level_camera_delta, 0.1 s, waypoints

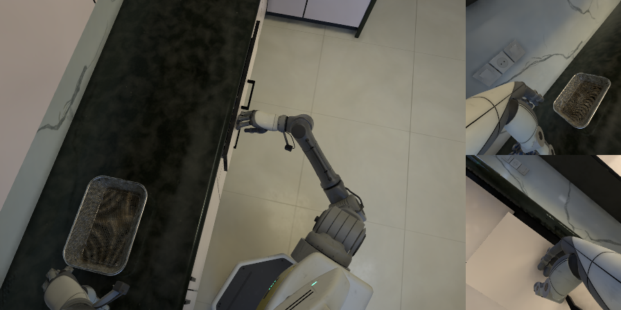R 43 1286 611, -62 77 14, -75 -64 17, 21, tips 15 31 134, 25 71 135, 6 65 134, -11 71 131. L -324 865 15, 0 100 0, 83 0 -56, 104, tips 9 10 133, 25 -112 135, 6 -113 135, -11 -113 131. Base. Camera 2004, 0 93 36, 100 0 0

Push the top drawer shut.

R469499507501500498502t500500499m500505501r500499500 L500500500500500500500 B500500500
